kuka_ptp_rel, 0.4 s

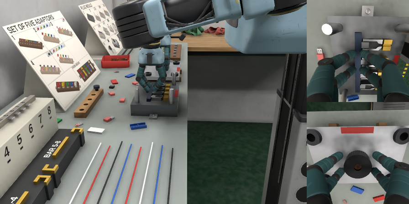R joints 72 97 -94 128 78 -72 -56, 321 -381 54, -1 0 -100, 2 100 0, 55, tips 19 -36 131, 19 35 131, -19 35 131, -19 -36 131. L joints 74 -4 -95 88 74 -86 93, 341 -118 51, 0 0 -100, -100 1 0, 5, tips 19 11 130, 19 -10 130, -19 -10 130, -19 11 130. Torso joints 739. Base. Camera 239 819 392, 10 -92 -39, -100 -10 -2

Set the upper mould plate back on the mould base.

R: GRIP(34.4)
R: SET_thumb({thumb_x 0.0, thumb_y 8.5, thumb_z -0.6})
R: SET_index({index_x 0.0, index_y -9.6, index_z -0.2})
R: SET_middle({middle_x 0.0, middle_y -9.3, middle_z -0.9})
R: SET_ring({ring_x 0.0, ring_y 9.1, ring_z -0.6})
L: GRIP(0.0)
